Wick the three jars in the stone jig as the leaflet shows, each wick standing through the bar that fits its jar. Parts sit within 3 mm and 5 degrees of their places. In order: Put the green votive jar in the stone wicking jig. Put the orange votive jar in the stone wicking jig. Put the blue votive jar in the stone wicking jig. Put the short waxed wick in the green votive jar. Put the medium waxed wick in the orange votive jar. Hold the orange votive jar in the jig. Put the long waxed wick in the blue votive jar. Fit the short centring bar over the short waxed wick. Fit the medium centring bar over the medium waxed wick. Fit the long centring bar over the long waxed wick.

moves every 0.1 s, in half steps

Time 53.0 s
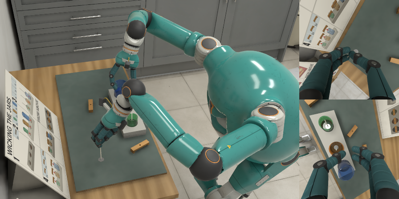C540 R478723544477593472403475497013t500484646i512514646m488514646e502694629 L470724472455589496565536566000t500507645i512495646m488494646e546696424

R405498538495468485500t500501500 L515482603500516500500
R407502537495466485500 L515482603500516500500
R407504537497466486500 L513480604500516500500
R410504537497468486500 L512482603501516499500
R425512529498474487500 L515482603503516500500
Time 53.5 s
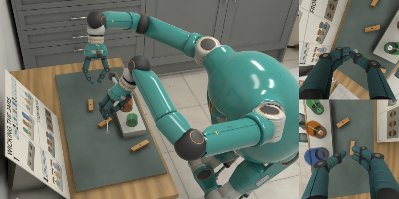C540 R454723554501593464406489468012t500485646i512514646m488514646e499699625 L474719500455589502575536556000t500507645i512495646m488494646e537692438

R444518520500480492500 L516482604501516501500
R469522513501486496500 L515480603500516500500
R488520508501490499500 L515480603500516500500
R496512502 L515480603501516501500
L515480603501516501500
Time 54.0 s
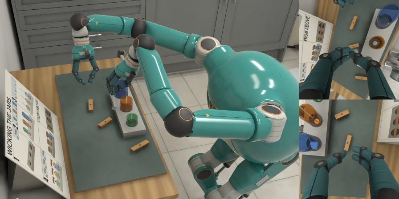C540 R446727557510593464410493456012t500485646i512514646m488514646e496701619 L478714528456589509582536544000t500507645i512495646m488494646e530687457

L513480604500516500500
L513482604500516500500
L513482604500516500500
L513482599501516501500
L514492583501514501500
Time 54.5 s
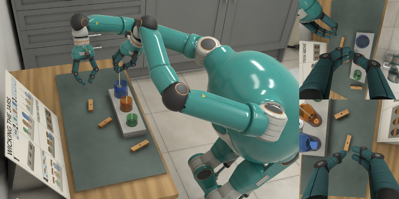C540 R446727557510593464410493457012t500485646i512514646m488514646e496701619 L481709556458589515588536532000t500507645i512495646m488494646e529682480

L510504563501510501500
L505514537500506500500
R500500500 L502516515500504500500
L500512503
hold
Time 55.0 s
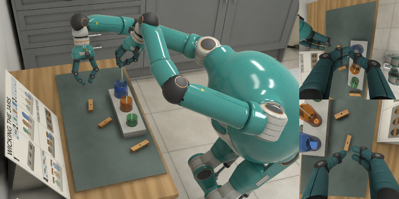C540 R446727557510593464410493457012t500485646i512514646m488514646e496701619 L483711565458589518589536527000t500507645i512495646m488494646e530682487

hold
hold
hold
Rt500492500i500508500m500509500 L496520499
Rt500483500i500517500m500517500 L494542497
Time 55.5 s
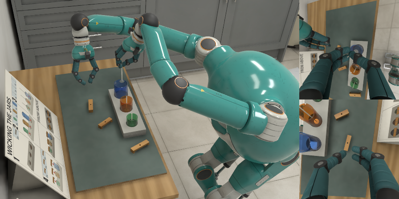C540 R446727557510593464410493457015t500484646i512515646m488515646e496701619 L483713565458589518589536527000t500507645i512495646m488494646e529683487

Rt500476500i500523500m500523500 L496562496
Rt500478500i500523500m500523500 L497568497
L499562499
L500546500
Ri500503500 L500532500
